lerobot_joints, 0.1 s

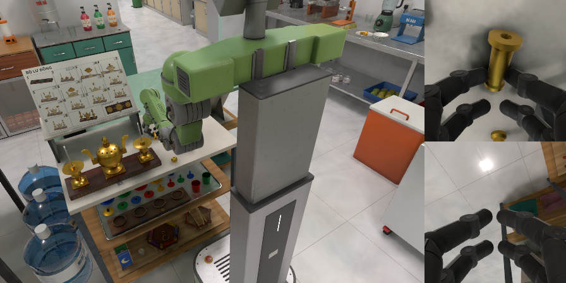R joints 44 -20 64 84 121 154 9, 388 -466 138, 22 -10 -97, 42 91 0, 3, tips 19 -10 146, 18 10 146, -18 10 147, -18 -10 147. L joints -4 18 28 58 146 108 56, 649 153 19, 26 -2 -97, 7 100 0, 14, tips 19 16 146, 18 -14 145, -18 -12 145, -18 13 145. Torso joints 689. Base. Camera -596 510 901, 69 -40 -61, -52 -85 -3
{"right_j1.pos": 44.2, "right_j2.pos": -19.7, "right_j3.pos": 63.9, "right_j4.pos": 84.2, "right_j5.pos": 120.5, "right_j6.pos": 153.5, "right_j7.pos": 8.6, "right_grip.pos": 3, "right_thumb_x.pos": 18.9, "right_thumb_y.pos": -10.0, "right_thumb_z.pos": 146.5, "right_index_x.pos": 18.4, "right_index_y.pos": 9.5, "right_index_z.pos": 146.2, "right_middle_x.pos": -18.4, "right_middle_y.pos": 10.1, "right_middle_z.pos": 146.6, "right_ring_x.pos": -18.4, "right_ring_y.pos": -10.0, "right_ring_z.pos": 146.5, "left_j1.pos": -4.5, "left_j2.pos": 17.9, "left_j3.pos": 28.2, "left_j4.pos": 58.0, "left_j5.pos": 145.6, "left_j6.pos": 107.6, "left_j7.pos": 56.1, "left_grip.pos": 11, "left_thumb_x.pos": 18.6, "left_thumb_y.pos": 15.8, "left_thumb_z.pos": 145.7, "left_index_x.pos": 18.4, "left_index_y.pos": -14.4, "left_index_z.pos": 145.1, "left_middle_x.pos": -18.4, "left_middle_y.pos": -12.2, "left_middle_z.pos": 144.7, "left_ring_x.pos": -18.4, "left_ring_y.pos": 12.8, "left_ring_z.pos": 144.5, "t1.pos": 689.2, "forward.pos": 0.0, "left.pos": 0.0, "turn_left.pos": 0.0}

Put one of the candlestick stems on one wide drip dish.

{"right_j1.pos": 44.3, "right_j2.pos": -19.7, "right_j3.pos": 63.9, "right_j4.pos": 84.2, "right_j5.pos": 120.5, "right_j6.pos": 153.5, "right_j7.pos": 8.6, "right_grip.pos": 3, "right_thumb_x.pos": 18.9, "right_thumb_y.pos": -10.2, "right_thumb_z.pos": 146.6, "right_index_x.pos": 18.4, "right_index_y.pos": 9.7, "right_index_z.pos": 146.3, "right_middle_x.pos": -18.4, "right_middle_y.pos": 10.1, "right_middle_z.pos": 146.3, "right_ring_x.pos": -18.4, "right_ring_y.pos": -10.3, "right_ring_z.pos": 146.6, "left_j1.pos": -4.5, "left_j2.pos": 17.8, "left_j3.pos": 28.2, "left_j4.pos": 58.0, "left_j5.pos": 145.6, "left_j6.pos": 107.6, "left_j7.pos": 56.1, "left_grip.pos": 9, "left_thumb_x.pos": 18.6, "left_thumb_y.pos": 14.3, "left_thumb_z.pos": 145.3, "left_index_x.pos": 18.4, "left_index_y.pos": -12.1, "left_index_z.pos": 144.5, "left_middle_x.pos": -18.4, "left_middle_y.pos": -11.3, "left_middle_z.pos": 144.6, "left_ring_x.pos": -18.4, "left_ring_y.pos": 11.9, "left_ring_z.pos": 144.4, "t1.pos": 689.2, "forward.pos": 0.0, "left.pos": -0.1, "turn_left.pos": 0.0}
